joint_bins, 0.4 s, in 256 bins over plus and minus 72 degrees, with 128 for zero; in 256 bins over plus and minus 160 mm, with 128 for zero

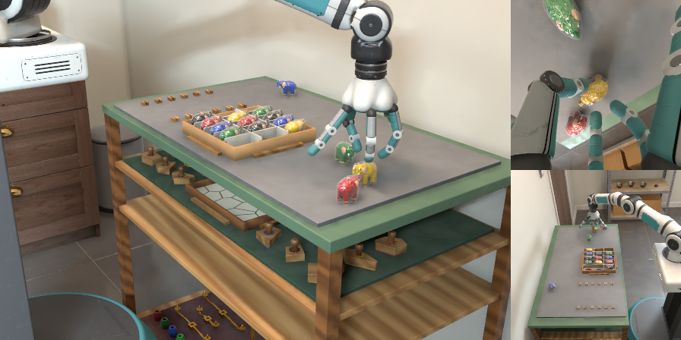R joints 49 72 39 0 68 44, 548 -567 77, 2 -1 -100, -6 -100 1, 42, tips 0 -29 146, 113 -37 129, 17 23 146, -17 23 147, -109 -35 133. Torso joints 679. Base. Camera -307 -1413 522, 53 76 -38, 82 -57 0

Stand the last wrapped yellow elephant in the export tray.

128 130 124 128 129 128 67 128 128 128 128 128 128 128 128 128 128 128 128 128 128 128 128 128 128 128
